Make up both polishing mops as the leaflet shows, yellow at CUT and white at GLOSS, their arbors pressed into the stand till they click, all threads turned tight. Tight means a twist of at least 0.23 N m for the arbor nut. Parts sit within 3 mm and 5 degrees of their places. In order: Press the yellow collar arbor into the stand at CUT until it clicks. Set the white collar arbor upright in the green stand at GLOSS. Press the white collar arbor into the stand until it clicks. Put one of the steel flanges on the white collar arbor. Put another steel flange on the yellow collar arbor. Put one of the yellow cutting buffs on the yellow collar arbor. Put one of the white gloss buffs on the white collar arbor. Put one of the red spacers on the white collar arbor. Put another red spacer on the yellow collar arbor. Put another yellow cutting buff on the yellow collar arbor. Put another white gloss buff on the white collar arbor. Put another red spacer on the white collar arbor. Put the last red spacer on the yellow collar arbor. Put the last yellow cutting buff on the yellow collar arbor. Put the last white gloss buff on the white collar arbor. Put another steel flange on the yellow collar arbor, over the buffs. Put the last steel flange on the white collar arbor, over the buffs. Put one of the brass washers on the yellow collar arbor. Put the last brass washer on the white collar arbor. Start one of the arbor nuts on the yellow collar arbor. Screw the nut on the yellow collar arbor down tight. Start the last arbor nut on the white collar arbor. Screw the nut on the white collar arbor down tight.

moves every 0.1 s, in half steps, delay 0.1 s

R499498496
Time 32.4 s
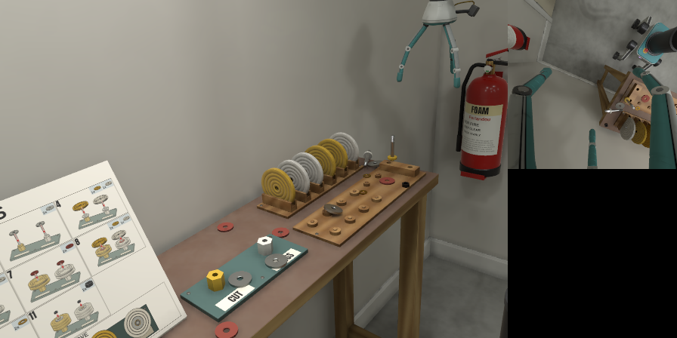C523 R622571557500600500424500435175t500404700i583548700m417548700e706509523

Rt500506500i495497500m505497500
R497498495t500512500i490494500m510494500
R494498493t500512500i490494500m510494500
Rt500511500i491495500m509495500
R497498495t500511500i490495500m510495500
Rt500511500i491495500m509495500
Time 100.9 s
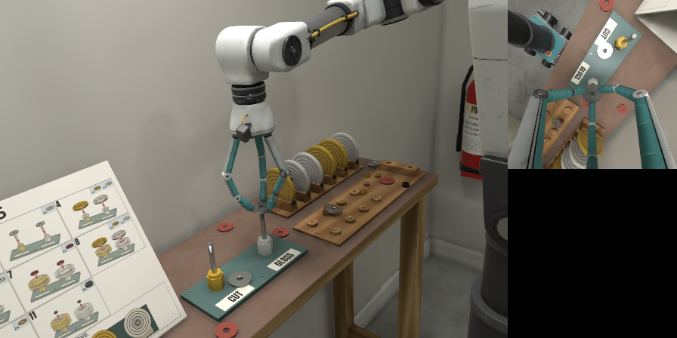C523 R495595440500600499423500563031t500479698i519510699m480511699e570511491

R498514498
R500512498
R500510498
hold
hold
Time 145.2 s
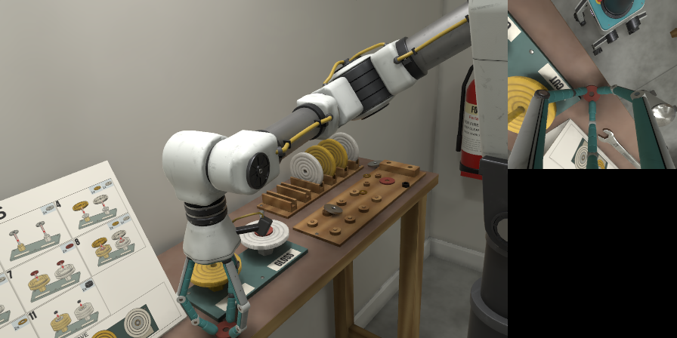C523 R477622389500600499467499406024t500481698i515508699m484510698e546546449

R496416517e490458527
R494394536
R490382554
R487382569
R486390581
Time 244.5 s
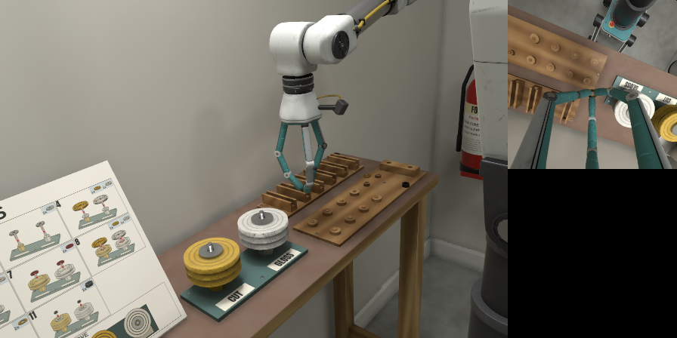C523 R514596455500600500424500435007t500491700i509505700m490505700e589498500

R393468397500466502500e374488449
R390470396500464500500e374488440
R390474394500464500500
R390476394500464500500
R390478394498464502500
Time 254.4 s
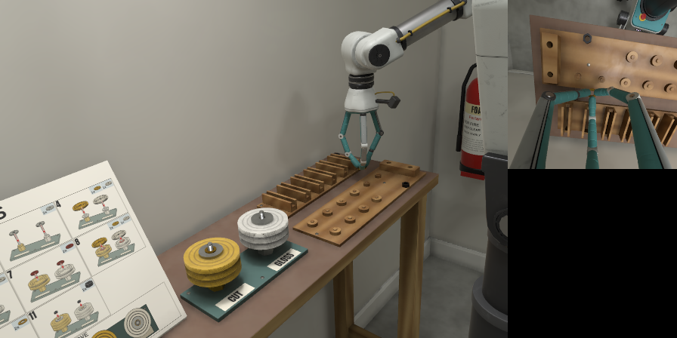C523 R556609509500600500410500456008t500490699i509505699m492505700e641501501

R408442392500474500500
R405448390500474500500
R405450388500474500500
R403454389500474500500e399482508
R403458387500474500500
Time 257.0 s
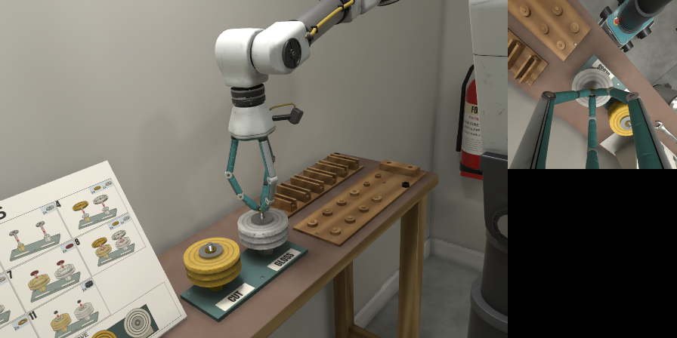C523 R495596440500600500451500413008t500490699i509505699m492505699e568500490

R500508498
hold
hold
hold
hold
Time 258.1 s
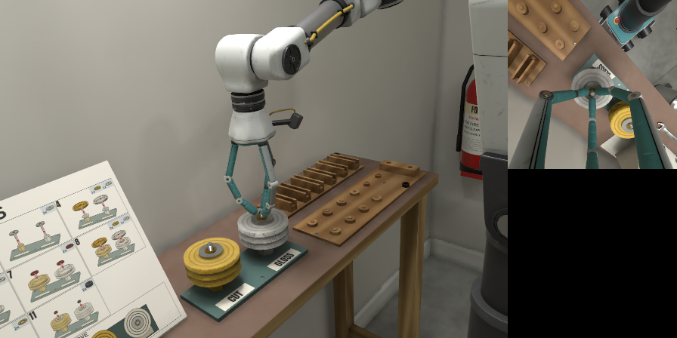C523 R495598440500600500451500413016t500485699i512507699m488507699e568502490

R545456525500506500500t500495500i505503500m495503500e550468530
R581460549500508500500e584466545
R610474569500510500500
R624486579500510500500
R629498580500510500500
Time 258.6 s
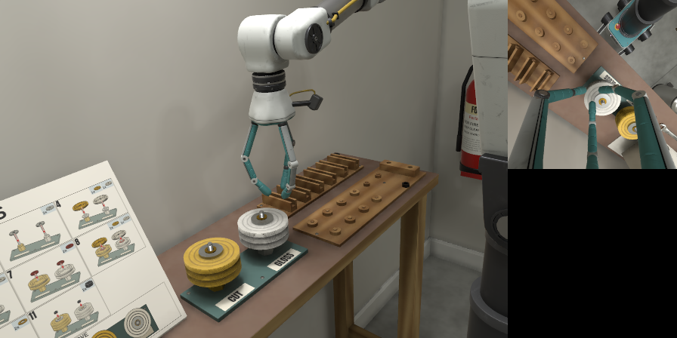C523 R509592450499600500447500415029t500479699i518511700m482511700e584496498

R629506580500510498500
R628512578500510498500e652498529
R628516578502510498500e652496519
R628518578502510500500
R626520578502510500500
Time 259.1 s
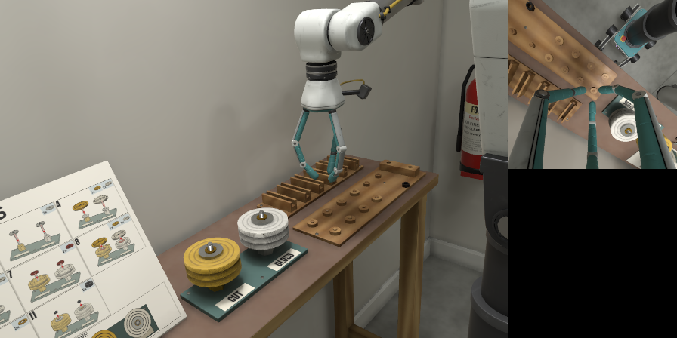C523 R535594466500600500441500419029t500479699i518511700m482511700e615496504

R626524578500510500500
R626528578500510498500
R626530578500510498500
R624534579502510498500e643508462
R624538577502510500500e637508453
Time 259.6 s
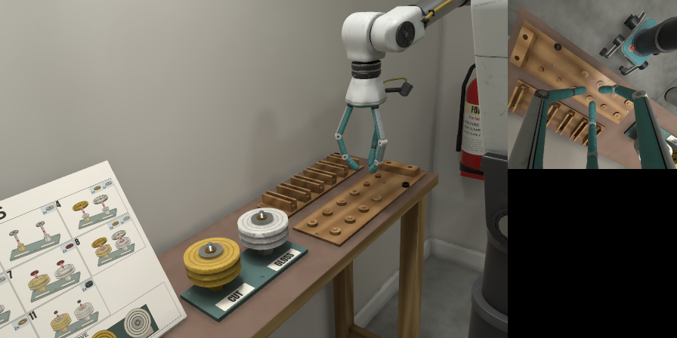C523 R558599481499600499436499423029t500479699i518511700m482511700e640498502

R622544575502510500500e628508449
R617556572502512500500e608508451
R607566566502512500500
R574564545
R541552526
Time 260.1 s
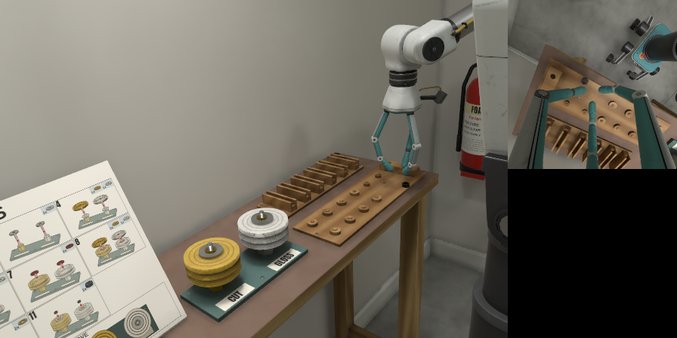C523 R582611497499600500430500429029t500479699i518511700m482511700e666500491

R514534507
hold
hold
hold
hold
R500508498500498500500
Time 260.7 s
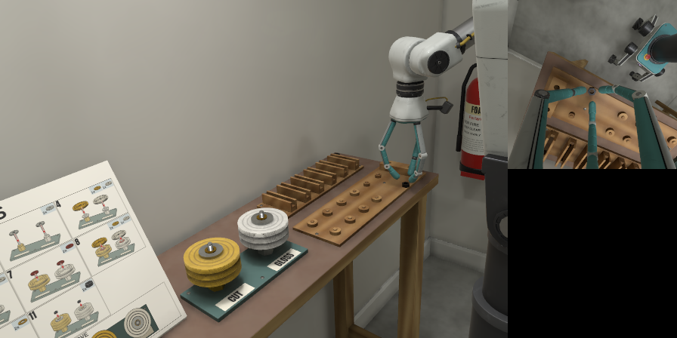C523 R584616498500600500430500429029t500479699i518511700m482511700e666501491

R500518498
R500524498500496498500
R500522498
R499516496500498500500
R500510498t500502500i498498500m503498500
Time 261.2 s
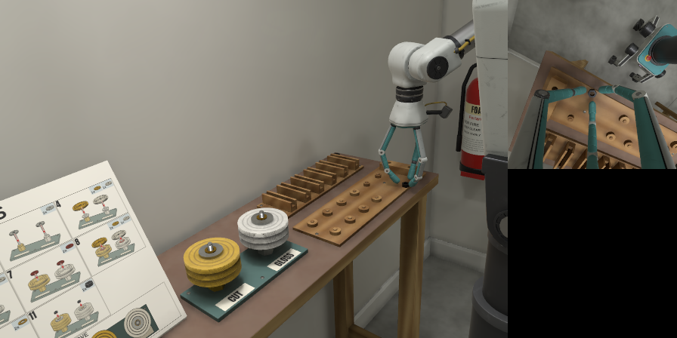C523 R584620498500600500431500428029t500479699i518511700m482511700e664503492

R500506498t500504500i496497500m505497500
R500504498t500504500i496497500
Rt500504500i495498500m505497500
Rt500504500i495498500m505497500
Rt500504500i495498500
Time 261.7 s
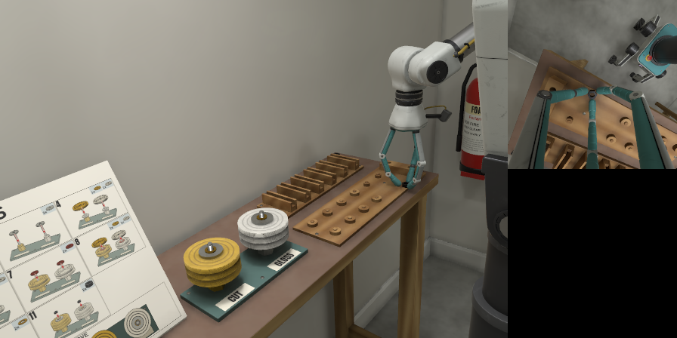C523 R584621498500600500431500428019t500484699i514508700m486508700e664503492

Rt500504500i495497500m505497500
Rt500503499i495497498m505497498
Rt500507497i490494495m511494495
Rt500511495i484490492m517491492
Ri484491493m516491493
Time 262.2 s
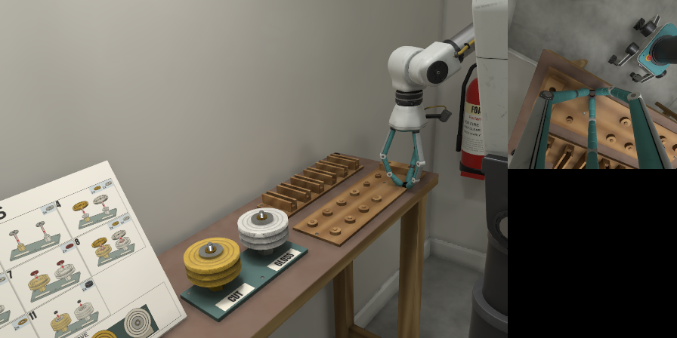C523 R584621498500600500431500428012t500487699i511506699m490506699e664503492

R502494498t500511496m515492494
R502488498
R494474493500492500500
R484456485500478500500
R460442466500456500500
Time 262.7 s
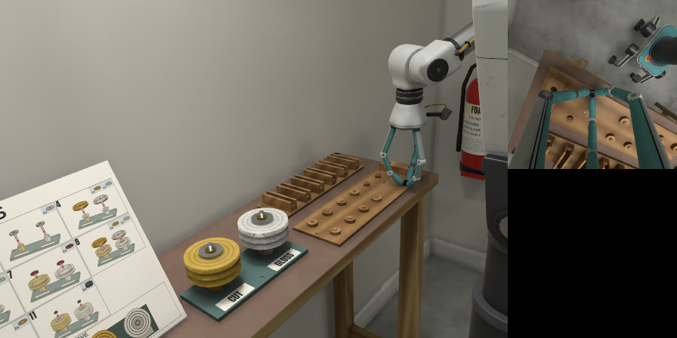C523 R584619498500600500432500426012t500487698i511506699m490506699e664503492

R428436445500432500500
R399436424500416500500e419482539
R382440412500408500500e394478547
R376446405500406500500
R376452403500408500500
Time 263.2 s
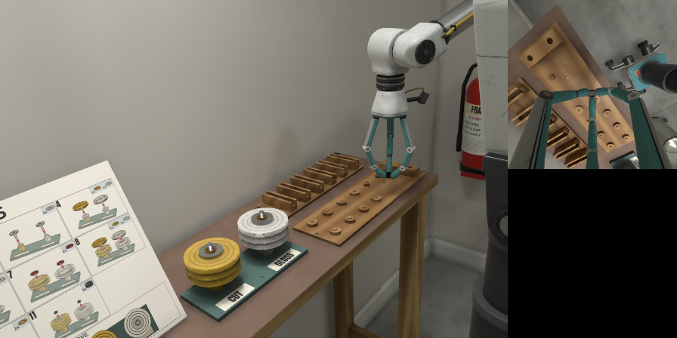C523 R565607485500600500481500402012t500487698i511506699m490506699e648499499

R376456403500408500500
R374458403500410500500
R372462404500410500500e340474516
R371464402500412500500
R371466402500412500500
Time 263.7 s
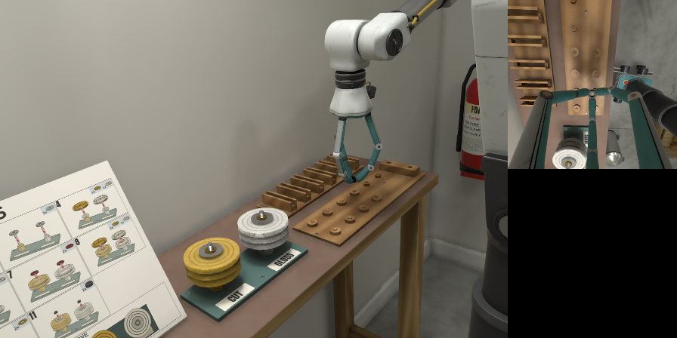C523 R540599466500600500542500409012t500487698i511506699m490506699e616495504

R373466402500412502500
R373468402498412502500
R373470402498412502500e351478460
R371472402498410500500
R371474400500410500500t500510497m514491494
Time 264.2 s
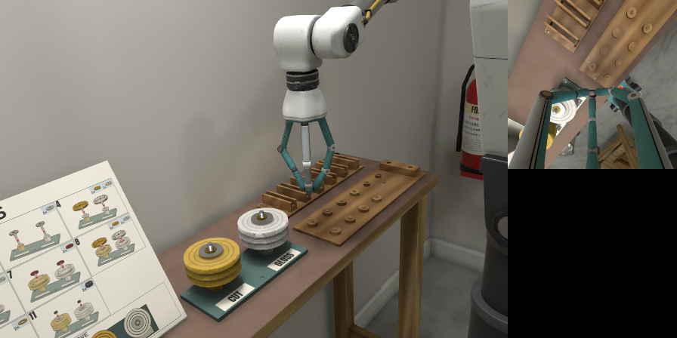C523 R517594449500600500583500444012t500487698i511506699m490506699e590491500

R369476400500408502500
R371480400500408502500
R371482400500406502500
R371486400500404502500e381506410
R374498403500400502500e388514404
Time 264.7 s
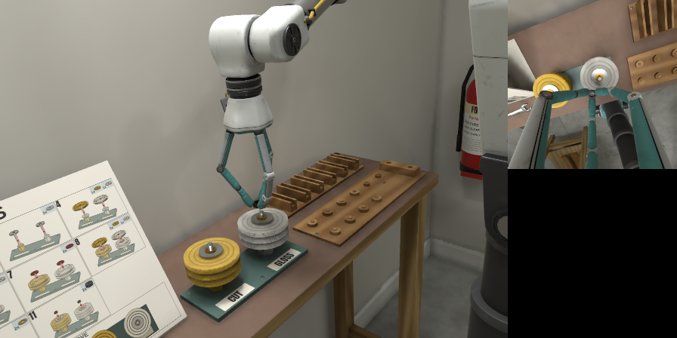C523 R491590430500600500600500505012t500487698i511506699m490506699e562490486

R381514408500394502500e398524402
R405528425500408502500
R442534452498438502500
R474530477
hold
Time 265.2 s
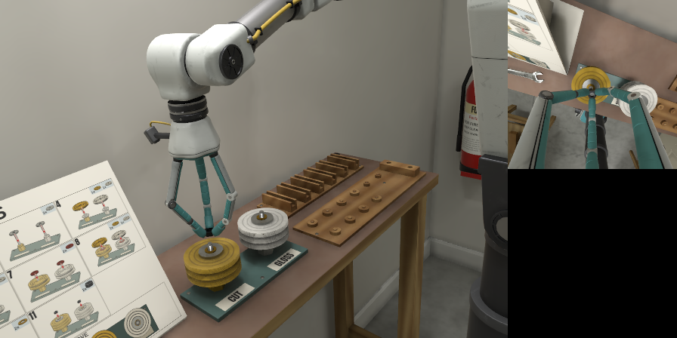C523 R471594415500600500579500561012t500487698i511506699m490505699e542495468

hold
R500500500
hold
R500498498502500500500
hold
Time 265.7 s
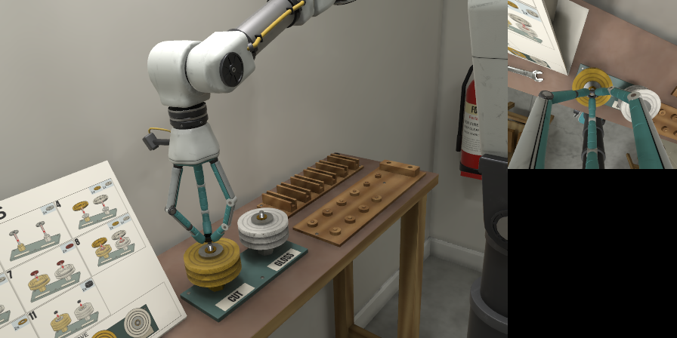C523 R471595415500600499579501562012t500487698i511506699m490505699e542496468

hold
R500504498
R500510498
R502514498
R502516498
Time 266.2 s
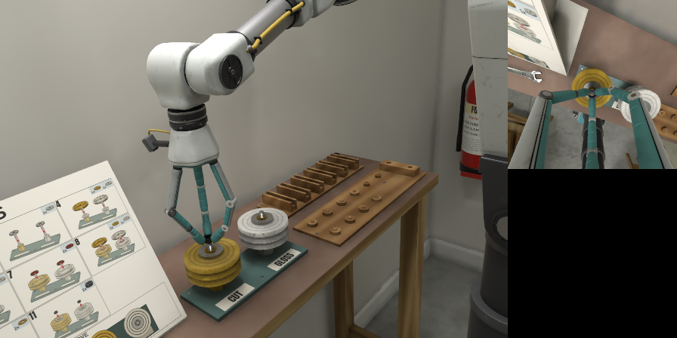C523 R471596415500600500579500562012t500487698i511506699m490505699e542496468

R501514496
R501514496
R500510498
R500506498
hold
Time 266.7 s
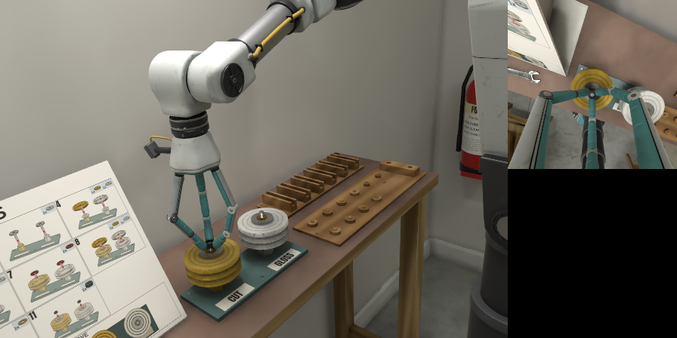C523 R471599415500600500579500562012t500487698i510506699m489506699e542498467

hold
R500502498500542500500
R500502498500586500500e500502500
R500502498500626500500
R500502498500644500500
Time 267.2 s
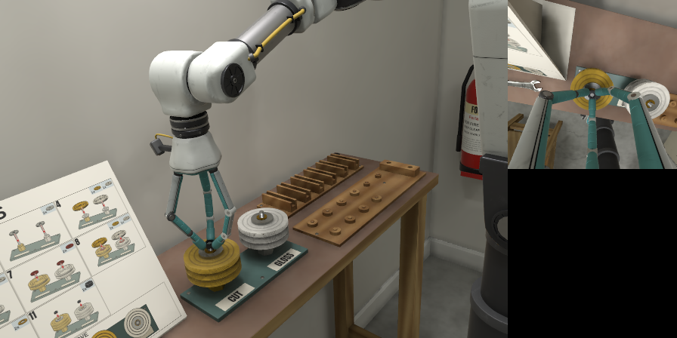C523 R471599415500600500595500532012t500487698i510506699m489506699e542498467

R500502498500652500500e500506500
R500502498500656500500
R500502498500656500500
R500502498500658500500e500508500
R500502498500658500500
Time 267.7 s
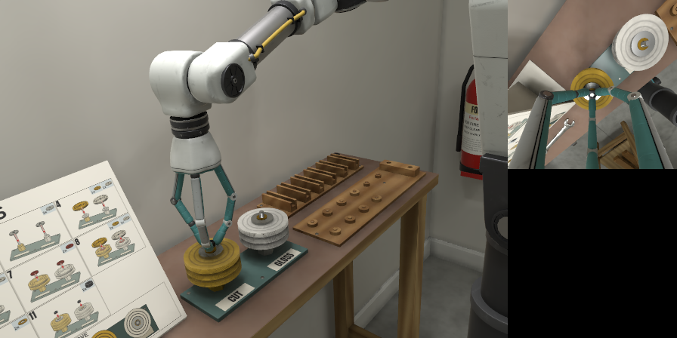C523 R471599415500600500582500443012t500487698i510506699m490506699e542499468

R500502498500658500500
R500502498500656500500e502510502
R500502498500656500500
R500502498500656500500e502508502
R500502498500658500500
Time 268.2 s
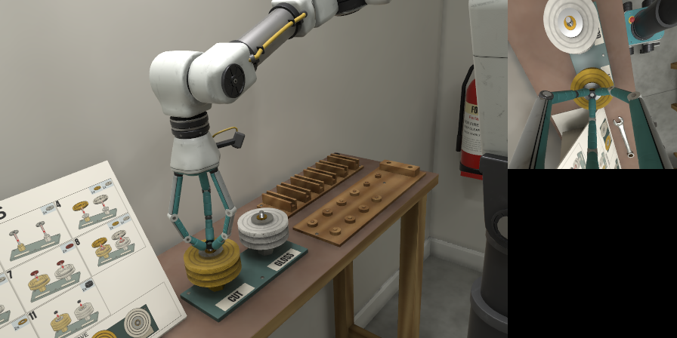C523 R471599415499600500480500402012t500487698i511506699m490506699e542501468

R500502498500658500500
R500502498500658498500e500512498
R500502498500656500500
R500502498500656500500
R502502498500656500500e502514502
